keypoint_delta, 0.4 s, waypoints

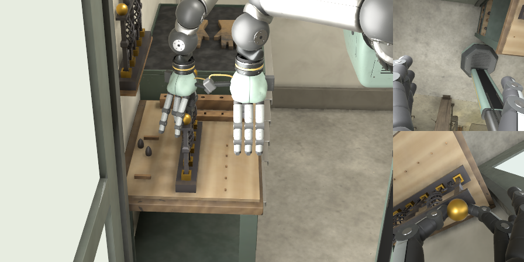R -41 921 1572, 0 100 0, -49 0 -87, 22, tips 0 -22 144, 23 77 145, 0 18 146, -23 85 143. L 106 757 1237, 0 100 0, 3 0 100, 126, tips 0 76 145, 23 -74 147, 0 -74 147, -23 -74 147. Base. Camera 2025, 0 52 85, 100 1 0

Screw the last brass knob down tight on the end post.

R500496499496500488507500513t500508497i500500500m500488495r500500500 L500500500500500500500500500 B500500500
